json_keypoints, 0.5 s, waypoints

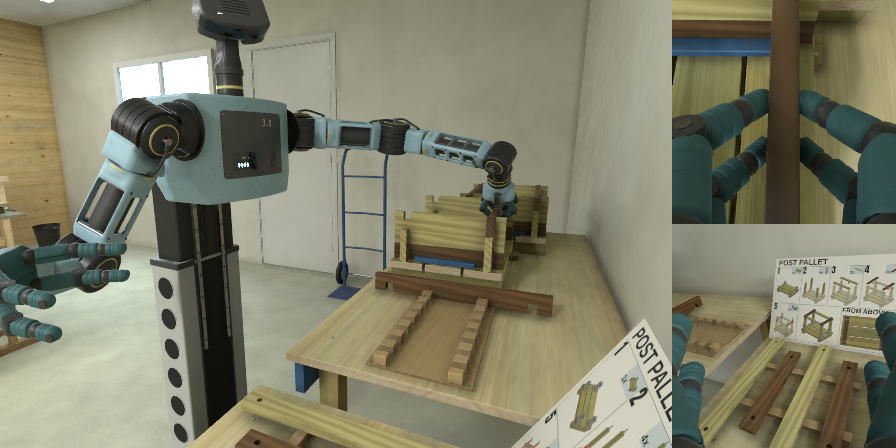R 293 -490 242, 87 49 -7, 48 -87 -12, 112, tips 19 -66 131, 19 66 131, -19 66 131, -19 -66 131. L 569 543 184, -7 67 -74, 100 8 -2, 11, tips 19 14 130, 19 -14 131, -19 -13 131, -19 14 130. Base. Camera 758 -715 399, -50 84 -20, 86 51 -1
{"right": {"points": [189.1, -548.9, 250.4, 261.3, -432.6, 249.6, 325.0, -546.8, 234.1], "thumb": [18.6, -65.8, 131.2], "index": [18.6, 65.7, 131.2], "middle": [-18.6, 65.7, 131.2], "ring": [-18.6, -65.7, 131.2]}, "left": {"points": [577.9, 462.2, 272.3, 584.6, 544.0, 183.4, 553.8, 541.5, 184.1], "thumb": [18.6, 13.6, 129.7], "index": [18.6, -13.5, 130.6], "middle": [-18.6, -13.3, 130.6], "ring": [-18.6, 13.9, 130.1]}, "base": [0.0, 0.0, 0.000]}

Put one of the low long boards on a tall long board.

{"right": {"points": [189.3, -548.8, 250.2, 261.5, -432.5, 249.5, 325.2, -546.8, 234.1]}, "left": {"points": [578.4, 461.4, 271.9, 588.9, 543.4, 182.7, 550.4, 540.2, 183.6], "thumb": [18.7, 18.5, 129.9], "index": [18.6, -18.3, 130.8], "middle": [-18.6, -18.1, 130.7], "ring": [-18.6, 18.8, 130.3]}, "base": [-0.1, 0.1, 0.000]}
